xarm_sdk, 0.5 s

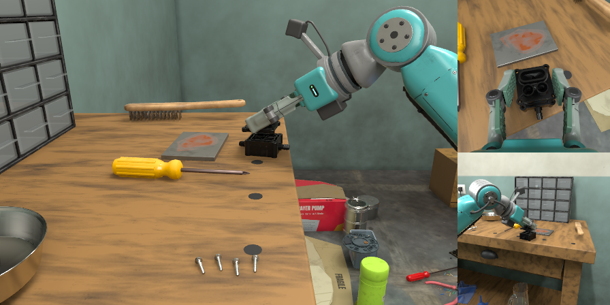R 824 -419 59, 78 -32 -54, -37 -93 1, 50. Camera 822 209 230, 9 -93 -34, -100 -9 -3
arm.set_servo_cartesian([824.3, -418.8, 58.6, 179.4, -57.6, -21.4])
arm.set_gripper_position(443)

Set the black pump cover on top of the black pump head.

arm.set_servo_cartesian([818.6, -418.4, 43.2, 179.5, -57.6, -21.5])
arm.set_gripper_position(249)
